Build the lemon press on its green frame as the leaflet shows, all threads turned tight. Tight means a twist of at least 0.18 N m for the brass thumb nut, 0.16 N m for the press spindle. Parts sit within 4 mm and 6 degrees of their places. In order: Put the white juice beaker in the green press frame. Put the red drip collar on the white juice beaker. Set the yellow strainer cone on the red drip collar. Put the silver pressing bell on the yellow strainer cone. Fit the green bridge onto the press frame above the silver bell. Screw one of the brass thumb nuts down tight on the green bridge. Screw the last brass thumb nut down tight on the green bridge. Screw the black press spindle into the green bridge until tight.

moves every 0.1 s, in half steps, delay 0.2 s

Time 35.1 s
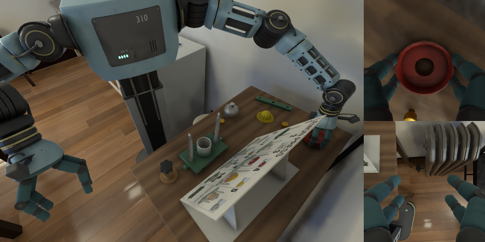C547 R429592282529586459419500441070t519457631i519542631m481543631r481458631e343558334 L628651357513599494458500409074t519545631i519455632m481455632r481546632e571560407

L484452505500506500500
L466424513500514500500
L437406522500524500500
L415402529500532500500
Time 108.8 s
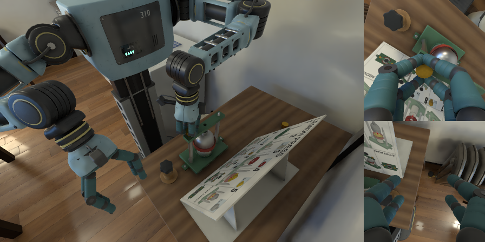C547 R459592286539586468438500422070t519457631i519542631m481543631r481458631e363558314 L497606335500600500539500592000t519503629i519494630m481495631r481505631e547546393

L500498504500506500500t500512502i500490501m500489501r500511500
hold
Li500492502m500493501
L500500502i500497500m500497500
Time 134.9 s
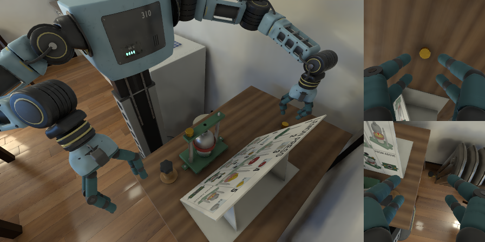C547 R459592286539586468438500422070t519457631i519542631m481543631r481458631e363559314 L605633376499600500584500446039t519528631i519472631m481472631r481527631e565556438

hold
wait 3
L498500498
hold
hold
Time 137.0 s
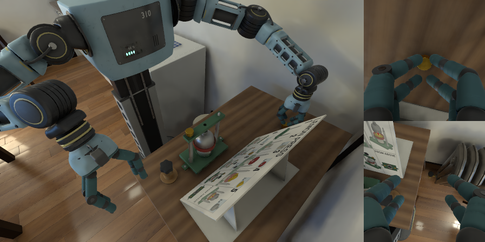C547 R459592286539586468438500422070t519457631i519542631m481543631r481458631e363558314 L605646376500600500584500446013t519517630i519488629m481487629r481513629e563562433

hold
Li500499500
hold
Lt500495500i500505500m500505500r500495500
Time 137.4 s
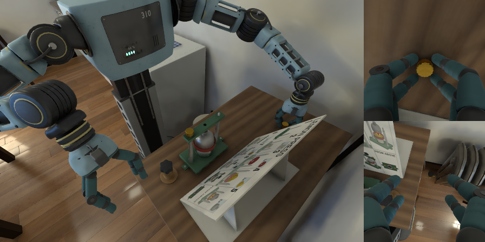C547 R459592286539586468438500422070t519457631i519542631m481543631r481458631e363558314 L604651375500600500584500446019t519518631i519483631m481483631r481518631e562564432

L500498500i500505500
Lt500495500m500505500r500495500
Lt500495500i500505500m500505500r500495500
Lt500495500i500505500m500505500r500495500
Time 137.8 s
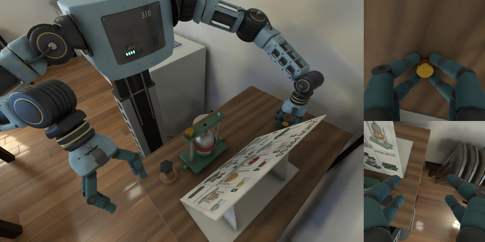C547 R459592286539586468438500422070t519457631i519542631m481543631r481458631e363558314 L604651375500600500584500446012t519514631i519486631m481486631r481514631e562564432

Lt500495500i500505500m500505500r500495500
Lt500495500i500505500m500505500r500495500
Lt500495500i500505500m500505500r500495500
Lt500495498i500508497m500508497r500492497
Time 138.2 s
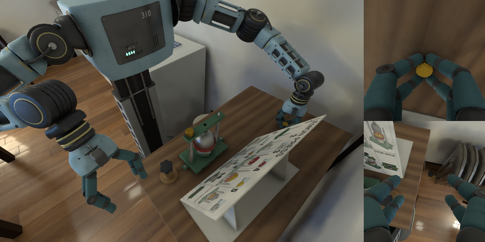C547 R459592286539586468438500422070t519457631i519542631m481543631r481458631e363559314 L605651375500600500584500446002t519509631i519491631m481491631r481509631e562564431

Lt500484491i500524486m500524486r500476486
Lt500475483i500537472m500536472r500463472
Lt499475483i500537471m500536471r500463471
Lt499479487i500532477m500532477r500468477
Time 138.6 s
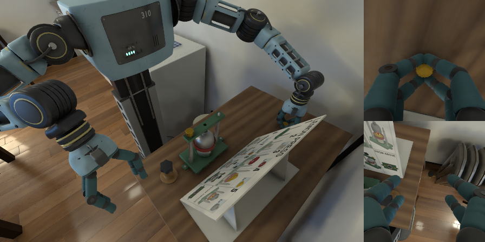C547 R459592286539586468438500422070t519457631i519542631m481543631r481458631e363559314 L605651375500600500584500446000t519505630i519494631m481495631r481506631e562564431

Lt499480488
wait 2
L498492502
L496480502
L486452499500496500500
L470424495500488500500
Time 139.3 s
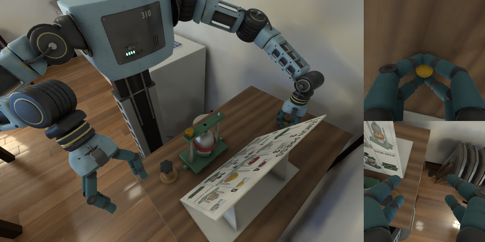C547 R459592286539586468438500422070t519457631i519542631m481543631r481458631e363558314 L605651375500600500584500446000t519504629i519494631m481495630r481505631e562564432

L444406490500478500500
L421400483500468500500t500477486i500536473m500535473r500465473e512452544
L401404480500460502500t500474483i500539468m500538468r500462468e509456538
L389410478500456502500t500472480i500541463m500541463r500459463
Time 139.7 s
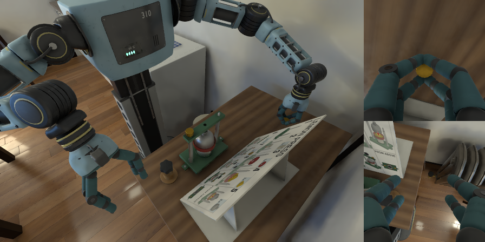C547 R459592286539586468438500422070t519457631i519542631m481543631r481458631e363558314 L601641374501600500587499451000t519504629i519494631m481495630r481505631e564559437

L383416476500452502500t499472480
L381420476502450502500
L381424474502450502500
L381426474500450502500
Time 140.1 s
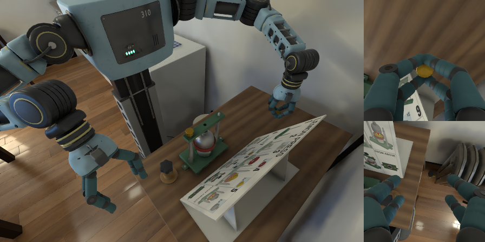C547 R459592286539586468438500422070t519457631i519542631m481543631r481458631e363558314 L584626371501600499596499473000t519504629i519495630m481496630r481505630e565553444

L379430474500450502500
L379430476500450502500
L379432476500452502500
L379434474500452502500e502480452
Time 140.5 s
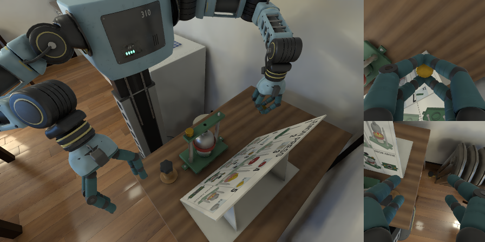C547 R459592286539586468438500422070t519457631i519542631m481543631r481458631e363558314 L565614366501600500600499501000t519504629i519495630m481496630r481505630e566550443

L377436473500450502500
L377440473502450502500
L379448476502450502500
L387460478500454502500
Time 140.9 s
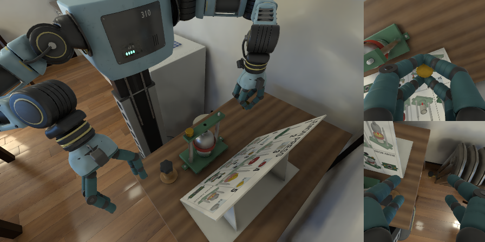C547 R459592286539586468438500422070t519457631i519542631m481543631r481458631e363558314 L546603362501600499596499528000t519504629i519495630m481496630r481505630e566547436

L415482483500464502500
L444502490500478502500
L472510497
hold
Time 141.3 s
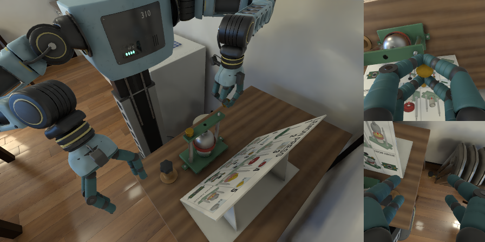C547 R459592286539586468438500422070t519457631i519542631m481543631r481458631e363559314 L527596358501600500586499552000t519504629i519495630m481496630r481505630e564545425

hold
hold
hold
hold
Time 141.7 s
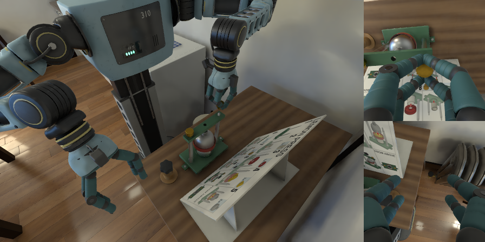C547 R459592286539586468438500422070t519457631i519542631m481543631r481458631e363558314 L524598357500600500583500556000t519504629i519495630m481496630r481505630e564546422

hold
L502500504
hold
hold
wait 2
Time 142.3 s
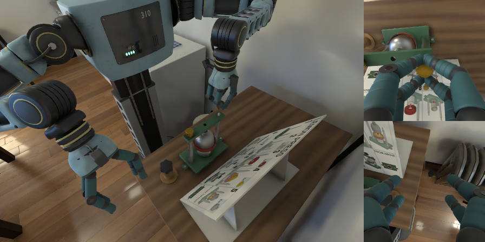C547 R459592286539586468438500422070t519457631i519542631m481543631r481458631e363558314 L524598358500600500583500556000t519504629i519495630m481496630r481505630e564546423

L500504502
L500510502498498500500
L500518500
L500524502
L500526502
L500524502
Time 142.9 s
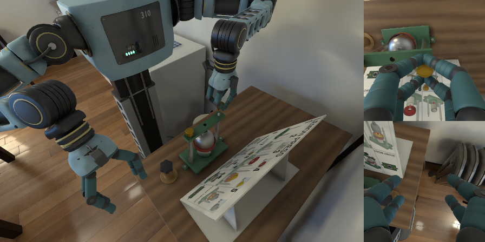C547 R459592286539586468438500422070t519457631i519542631m481543631r481458631e363558314 L524599357500600500583500556000t519504629i519495630m481496630r481505630e564547423

L500520502
L498516502
L498512502
L500508502
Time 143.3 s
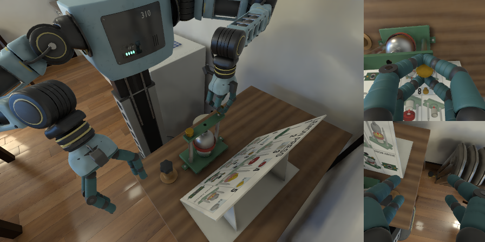C547 R459592286539586468438500422070t519457631i519542631m481543631r481458631e363558314 L524603357500600500583500556000t519504629i519495630m481496630r481505630e564549423

hold
hold
hold
L500502502500544500500
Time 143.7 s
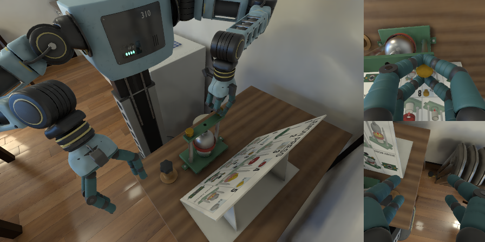C547 R459592286539586468438500422070t519457631i519542631m481543631r481458631e363558314 L524605357500600500583500556000t519504629i519495630m481496630r481505630e564549423

L500502502500590500500
L500502502500626500500
L500500502500640500500
L500500502500644498500e500488496
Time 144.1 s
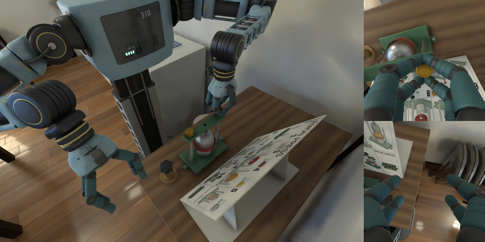C547 R459592286539586468438500422070t519457631i519542631m481543631r481458631e363559314 L524605357500600500595500531000t519504629i519495630m481496630r481505630e564549423

L500500502500646498500
L500502502498644500500
L500502502500644500500
L500500502500644500500
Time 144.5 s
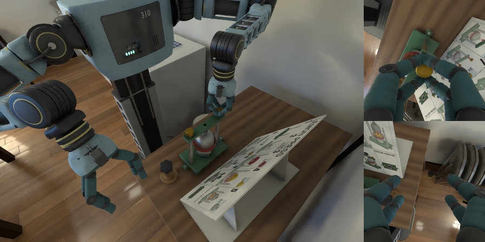C547 R459592286539586468438500422070t519457631i519542631m481543631r481458631e363559314 L524605357500600500588500453000t519503629i519494630m481496630r481505630e564548423

L500500502500644498500
L500502502500644500500
L500502502500646500500e502492502
L500500502500646500500
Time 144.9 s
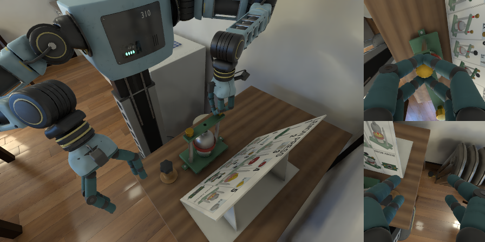C547 R459592286539586468438500422070t519457631i519542631m481543631r481458631e363559314 L524605357500600500526500404000t519503629i519494630m481496630r481505630e564548423

L500500502498644500500
L500500502498644500500
L500502502498644500500
L500502502500644500500
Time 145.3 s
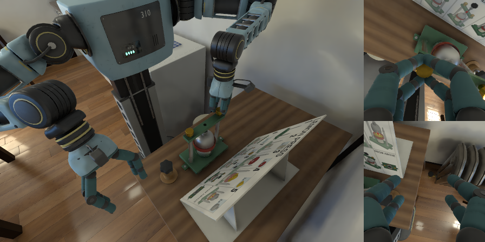C547 R459592286539586468438500422070t519457631i519542631m481543631r481458631e363558314 L524605357500600500447500415000t519503629i519494630m481496630r481505630e564546423

L500502502500644498500e500494498
L500500502500644498500
L500500502500646500500
L500502502500646500500
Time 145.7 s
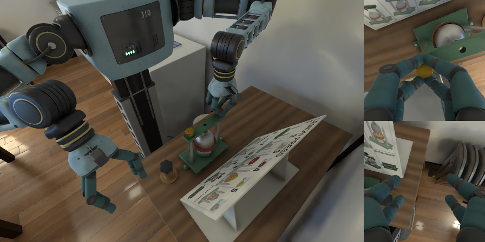C547 R459592286539586468438500422070t519457631i519542631m481543631r481458631e363558314 L524605357500600500402500480000t519503629i519495630m481496630r481505630e564546423

L500502502500644500500
L500502502500644500500e500492498
L500500502500644500500
L500500502500644500500
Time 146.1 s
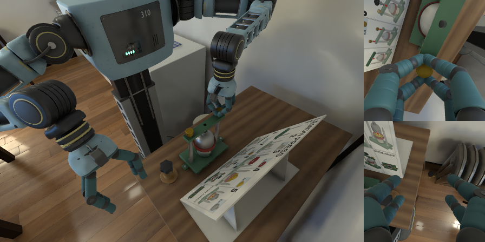C547 R459592286539586468438500422070t519457631i519542631m481543631r481458631e363558314 L524606357500600500418500558000t519503629i519495630m481496630r481505630e564545423

L500502502500644500500
L500502502500644500500
L500502502500638500500t499473481i500541464m500540464r500460464
L500502502500600500500t500481487i500532476m500531476r500468476
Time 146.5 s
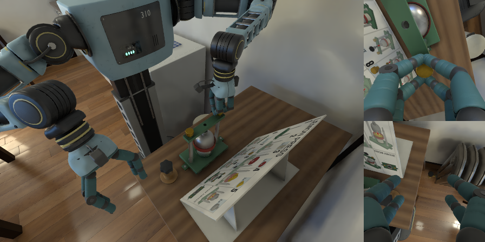C547 R459592286539586468438500422070t519457631i519542631m481543631r481458631e363558314 L524606357500600500486500599000t519503629i519495630m481496630r481505630e564544422

L500502504500556500500t500498497i500510493m500509493r500491493
Lt500511501i500492500m500491500r500509500
Lt499512502i500490501m500489501r500511501
hold
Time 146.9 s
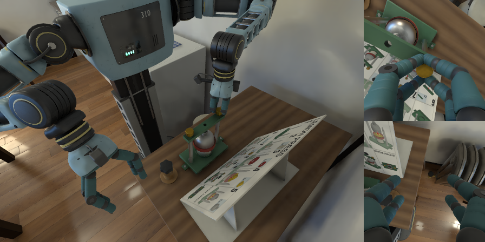C547 R459592286539586468438500422070t519457631i519542631m481543631r481458631e363558314 L524606357500600500538500592000t519505629i519494630m481495630r481506630e564544422

L500498502i500492501m500492501r500506501
Li500496500m500497500
Li500499500m500499500
hold
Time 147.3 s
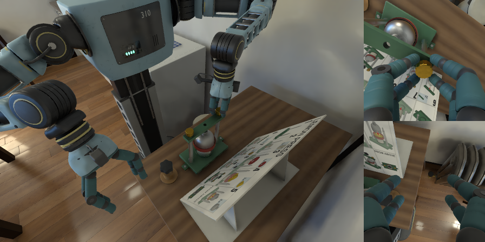C547 R459592286539586468438500422070t519457631i519542631m481543631r481458631e363558314 L524606357500600500539500592015t518516631i519484631m481484631r481516631e564544423

hold
L500500502500456500500
L500500502500410500500e500496498
L500500502500374500500
L500498504500362500500
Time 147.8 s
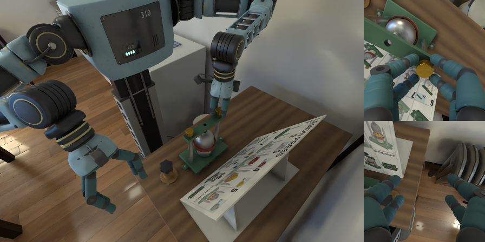C547 R459592286539586468438500422070t519457631i519542631m481543631r481458631e363558314 L524606357500600500529500596016t518516631i519484631m481484631r481516631e564544422

L500498504500358500500
L500500504500356500500
L500500502498356500500
L500500502498356500500
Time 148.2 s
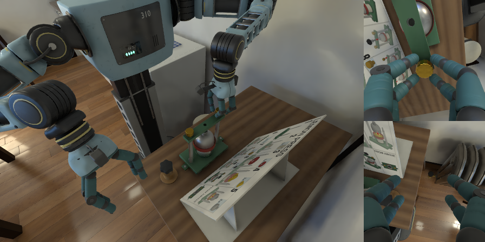C547 R459592286539586468438500422070t519457631i519542631m481543631r481458631e363559314 L524606357500600500454500589016t518516631i519484631m481484631r481516631e564544422

L500500502498356500500
L500498502500356500500e500502500
L500498502500356500500
L498498504500356500500
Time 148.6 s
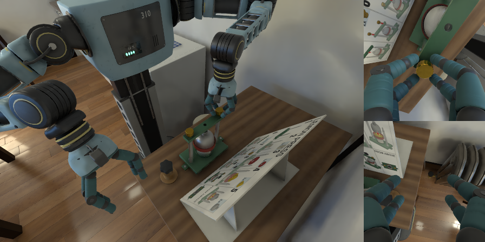C547 R459592286539586468438500422070t519457631i519542631m481543631r481458631e363559314 L524606357500600500404500527016t518516631i519484631m481484631r481516631e564546423

L498500504500356500500
L500500504500356500500e500504500
L500500502500356500500
L500500502500356500500
